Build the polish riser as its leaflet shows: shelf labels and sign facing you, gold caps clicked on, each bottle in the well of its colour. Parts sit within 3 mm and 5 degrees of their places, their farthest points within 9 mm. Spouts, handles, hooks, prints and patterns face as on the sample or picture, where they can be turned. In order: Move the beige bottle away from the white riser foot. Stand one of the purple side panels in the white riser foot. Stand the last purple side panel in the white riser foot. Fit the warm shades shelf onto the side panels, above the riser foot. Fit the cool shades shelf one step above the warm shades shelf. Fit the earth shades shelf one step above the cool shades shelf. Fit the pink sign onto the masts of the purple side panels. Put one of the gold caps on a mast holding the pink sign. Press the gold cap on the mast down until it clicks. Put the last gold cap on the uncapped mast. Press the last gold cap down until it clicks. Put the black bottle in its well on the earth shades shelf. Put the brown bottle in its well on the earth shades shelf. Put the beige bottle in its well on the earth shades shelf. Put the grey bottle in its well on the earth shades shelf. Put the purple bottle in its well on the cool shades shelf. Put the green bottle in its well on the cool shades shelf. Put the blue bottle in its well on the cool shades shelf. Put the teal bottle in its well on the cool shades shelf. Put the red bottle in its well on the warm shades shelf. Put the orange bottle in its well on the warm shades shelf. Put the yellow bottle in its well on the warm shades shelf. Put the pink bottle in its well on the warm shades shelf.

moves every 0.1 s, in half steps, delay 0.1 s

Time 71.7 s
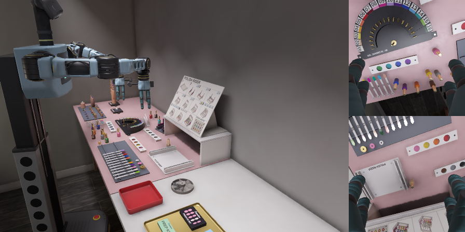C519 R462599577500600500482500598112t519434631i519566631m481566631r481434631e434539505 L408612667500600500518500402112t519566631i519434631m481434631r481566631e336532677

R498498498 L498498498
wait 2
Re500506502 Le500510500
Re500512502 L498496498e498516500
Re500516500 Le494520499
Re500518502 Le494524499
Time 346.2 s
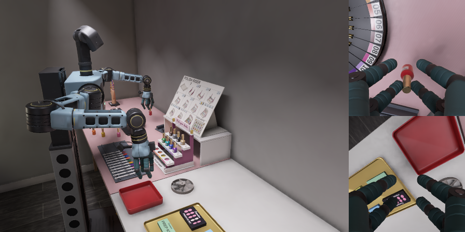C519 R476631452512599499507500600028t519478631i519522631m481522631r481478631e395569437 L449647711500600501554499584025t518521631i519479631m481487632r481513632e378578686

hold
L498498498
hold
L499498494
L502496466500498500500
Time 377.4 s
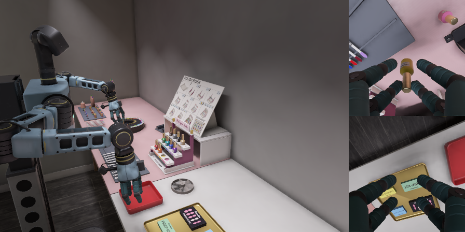C519 R470631416512599501490500600028t519478631i519522631m481522631r481478631e393569388 L418637609525597496515500599026t518521631i519479631m481487632r481513632e327575629

L620452373498492498500
L620452373498492498500
L620452371498492498500
L618454371500490498500
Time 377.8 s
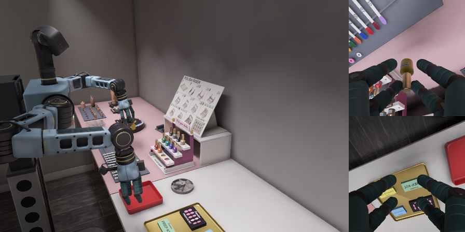C519 R470631416512599501490500600028t519478631i519522631m481522631r481478631e393569388 L438629589526597497510500599026t518521631i519479631m481487632r481513632e356577632

L619456369500490498500e672482430
L619460369500490498500
L619470367498488498500
L617486367498488498500
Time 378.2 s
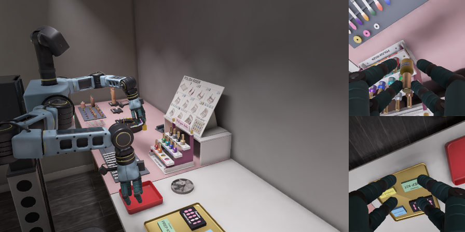C519 R470631416512599501491500600028t519478631i519522631m481522631r481478631e392569388 L458622568525597499504499600026t518521631i519479631m481487632r481513632e384575622

L612520373498488498500
L603556383498490496500
L584594405498492496500
L563618431500494496500
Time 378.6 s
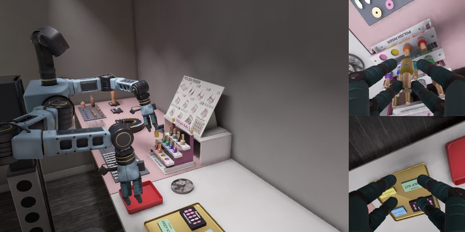C519 R471632416512599501490500600028t519478631i519522631m481522631r481478631e392569388 L476626547525597501498500600026t518521631i519479631m481487632r481513632e405575602

L537614460
L519592480
L507558495
L500528500498500498500
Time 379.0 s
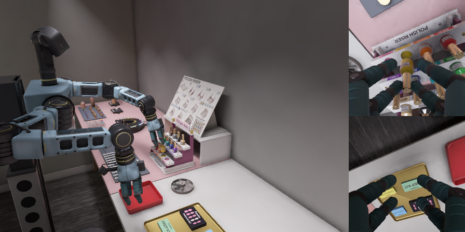C519 R471631416512599501490500600028t519478631i519522631m481522631r481478631e392569388 L483643540526597502496499600026t518521631i519479631m481487632r481513632e411583589

L500510502
hold
hold
hold
hold
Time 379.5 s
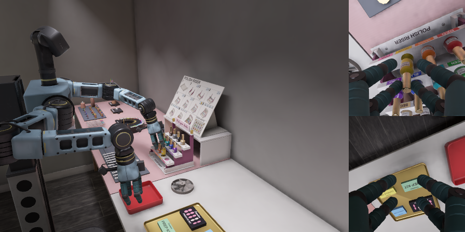C519 R470631416512599501490500600028t519478631i519522631m481522631r481478631e392569388 L483645540526596501496500600026t518521631i519479631m481487632r481513632e411585589

hold
L494498503
hold
hold
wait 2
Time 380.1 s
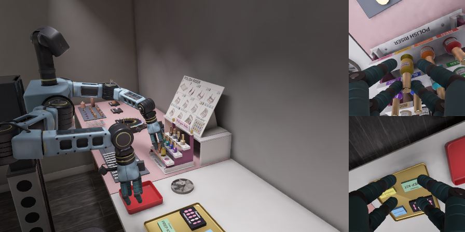C519 R470631416512599501490500600028t519478631i519522631m481522631r481478631e392569388 L483645540526596501496500600026t518521631i519479631m481487632r481513632e411585589

L498506500
L498514500500498500500
L498518500
L498520500
L498520500
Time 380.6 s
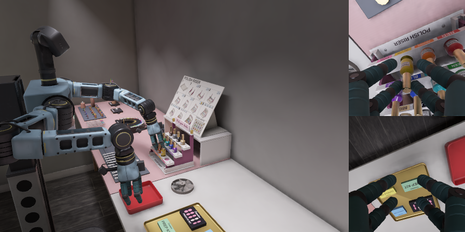C519 R470631416512599501490500600028t519478631i519522631m481522631r481478631e392569388 L483647540526596501495500600026t518521631i519479631m481487632r481513632e411585589

L498518502
L498512502
hold
hold
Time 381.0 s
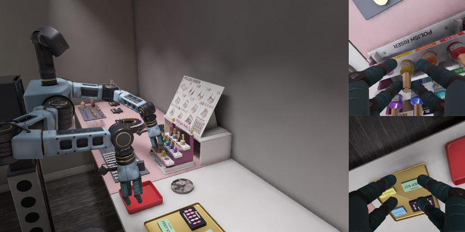C519 R470631416512599501490500600028t519478631i519522631m481522631r481478631e392569388 L483650540526596501495500600026t518521631i519479631m481487632r481513632e411587588

hold
Lm500502499r500498499
Lm500501500r500499500
Lt500501500i500499500m500499500r500501500
Lt500503500i500497500m500497500r500503500
Lt500501500i500499500
Lt500499500i500501500
Lm500493499r500507499
Lm500494499r500506499
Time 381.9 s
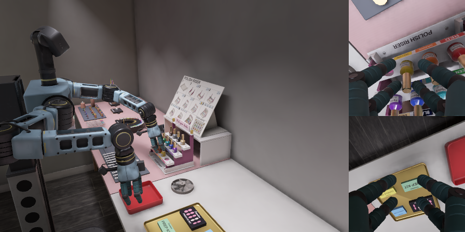C519 R470631416512599501490500600028t519478631i519522631m481522631r481478631e392569388 L483650540526596501495500600028t518522631i519478631m481484632r481516632e410587588

L498490502m500496499r500504499
L498474502
L491464507500504500500
L480462516500510500500
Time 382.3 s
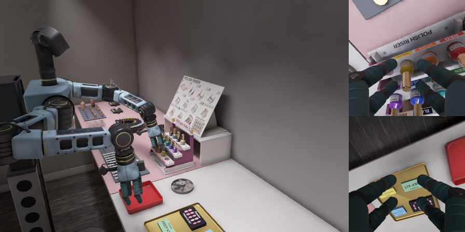C519 R470631416512599501490500600028t519478631i519522631m481522631r481478631e392569388 L483649540526596501495500600026t518521631i519479631m481479631r481521631e411587589

L459468539498516500500
L431474570498522500500
L406480597500522500500
L389484618500522502500e402486625
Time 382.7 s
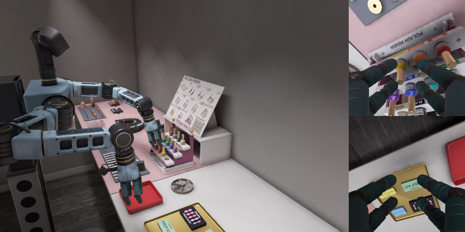C519 R471632416512599501490500600028t519478631i519522631m481522631r481478631e392569388 L478644545527596499502500600026t518521631i519479631m481479631r481521631e407584597

L380490627500520502500e382484623
L378494630500518502500e368484613
L377500632500518502500e355486599
L379502634502518502500
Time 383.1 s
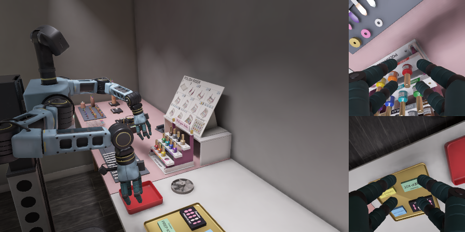C519 R470631416512599501490500600028t519478631i519522631m481522631r481478631e392568388 L460642564527596496514501599026t518521631i519479631m481479631r481521631e389582618

L379504634502518502500
L381508637502518502500
L383512637500518502500
L385514639500520502500
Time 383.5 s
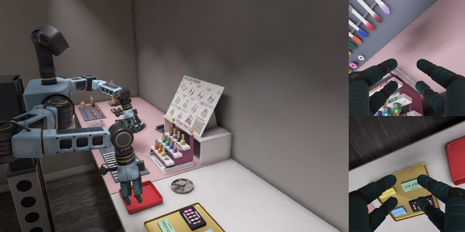C519 R470631416512599501490500600028t519478631i519522631m481522631r481478631e393569388 L442642586526596494524500597026t518521631i519479631m481479631r481521631e363580630

L386518639500520502500
L388520640502520502500
L391524636502520502500
L393526632502520502500
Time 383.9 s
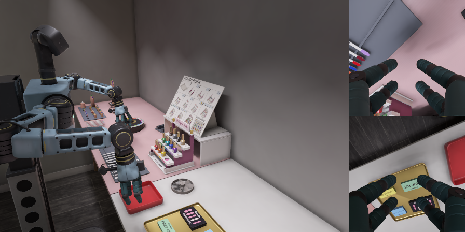C519 R470631416512599501490500600028t519478631i519522631m481522631r481478631e393569388 L424645608525596490534501594026t518521631i519479631m481479631r481521631e337578631

L400530625502520500500
L410534614502518500500
L426534594502516500500
L445532570502512500500
